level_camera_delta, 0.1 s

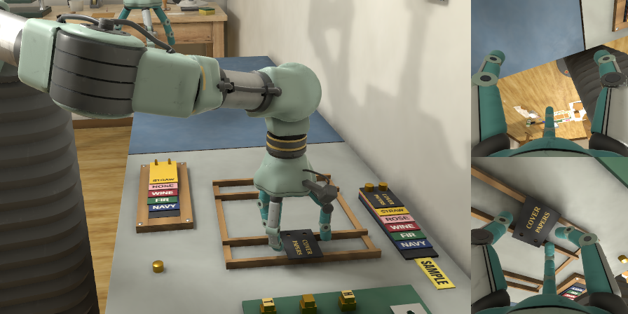R 73 443 686, 0 100 0, -99 0 -11, 57, tips 0 -71 147, 16 10 147, -17 10 147. L -222 243 1238, 0 100 0, 31 0 -95, 142, tips 0 82 147, 71 -41 147, -71 -41 147. Base. Camera 1295, 0 40 91, 100 1 0

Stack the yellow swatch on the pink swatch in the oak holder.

R499512502500500500501t500500500i500501500m500500500 L500500500 B500500500
